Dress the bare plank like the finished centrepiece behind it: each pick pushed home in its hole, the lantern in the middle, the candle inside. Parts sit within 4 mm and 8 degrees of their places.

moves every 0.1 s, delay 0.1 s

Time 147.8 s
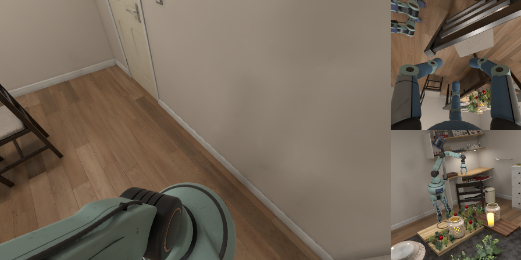C548 R418605153477597511419487443059t500462647i532519647m468519647e454525228 E381548

E572500
E600500
E626500
E645500
E659500
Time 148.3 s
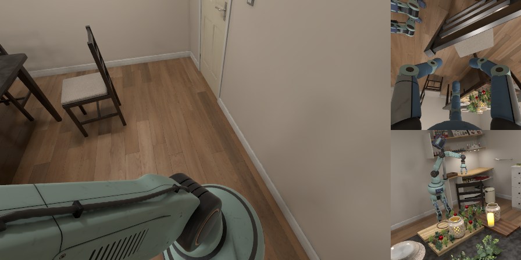C548 R390605208486597521401487493059t500462647i532519647m468519647e459525253 E412548

E666500
E664500
E657500
E641500
E620500
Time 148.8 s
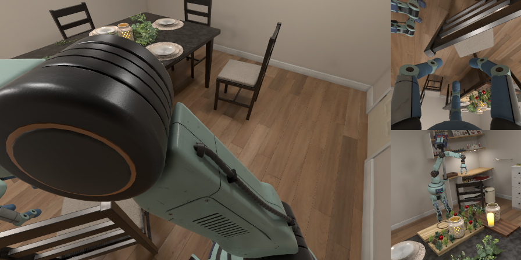C548 R412605302507597524431487571059t500462647i532519647m468519647e491525278 E462548

E593500
E562500
hold
hold
hold
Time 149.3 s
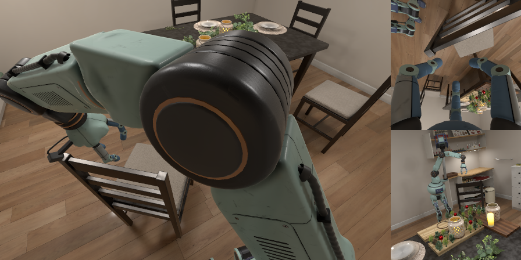C548 R441605328515597521459487590059t500462647i532519647m468519647e508525279 E482548

hold
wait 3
B501499500
B504497500
B510494499
B516491499
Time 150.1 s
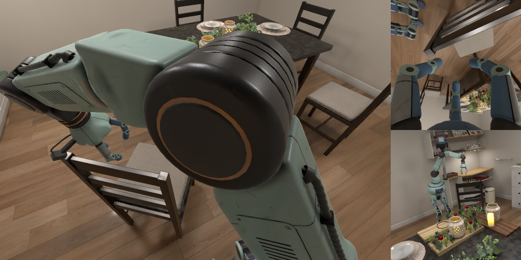C548 R441605329515597521459487590059t500462647i532519647m468519647e508525280 E482548

B522488499
B527485499
B532482498
B536479498
B541477498
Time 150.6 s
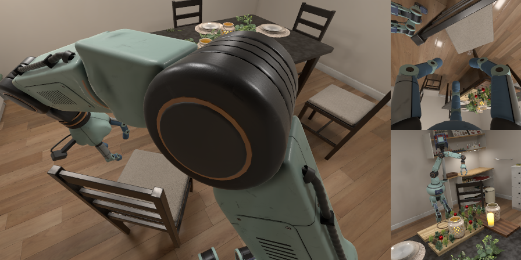C548 R441605329515597521459487590059t500462647i532519647m468519647e508525280 E482548

B545474498
B549472498
B552471497
B555469497
B558467497
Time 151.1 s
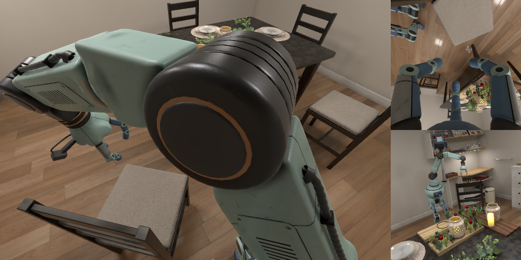C548 R441605329515597521459487590059t500462647i532519647m468519647e508525280 E482548

B560466497
B561465497
B562464497
B564464496
B563464496
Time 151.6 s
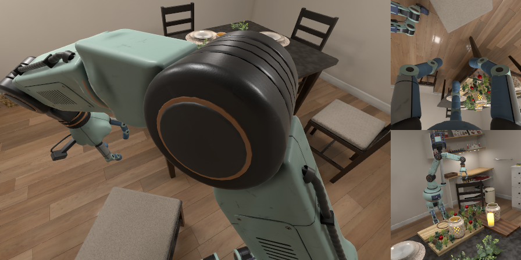C548 R441605329515597520459487590059t500462647i532519647m468519647e508525280 E482548

B562465497
B562465497
B561465497
B559466497
B556468497
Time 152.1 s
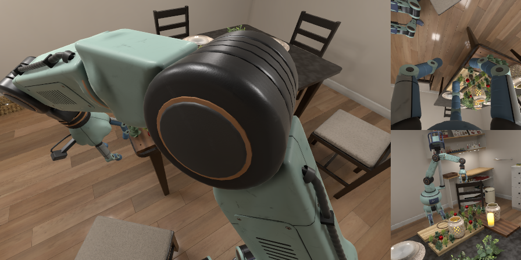C548 R441605328515597520459487590059t500462647i532519647m468519647e508525279 E482548

B552470497
B550472498
B547474498
B542477498
B537479498
